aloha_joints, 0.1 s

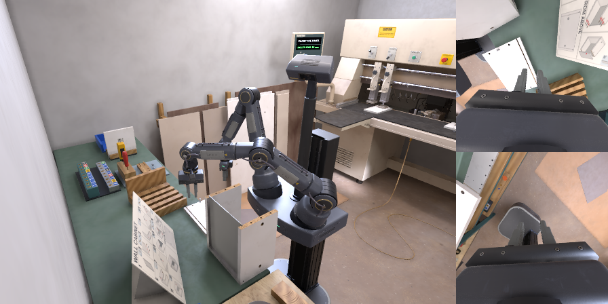R joints 64 0 -1 137 -19 26 -4, 152 -419 81, 0 0 -100, -71 -71 0, 34. L joints -46 67 -1 44 -13 84 111, 487 -193 213, 0 0 -100, 89 -46 0, 20. Torso joints 577. Base. Camera 953 793 946, -51 -75 -43, -83 56 -1
[-0.798, 1.168, -0.020, 0.762, -0.228, 1.466, 1.933, 0.18, 1.117, 0.003, -0.017, 2.391, -0.334, 0.453, -0.069, 0.31, 0.577, 0.000, 0.000, 0.000]

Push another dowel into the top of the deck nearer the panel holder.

[-0.795, 1.168, -0.020, 0.760, -0.228, 1.466, 1.929, 0.18, 1.113, 0.001, -0.013, 2.393, -0.340, 0.455, -0.056, 0.31, 0.577, -0.015, -0.030, -0.014]
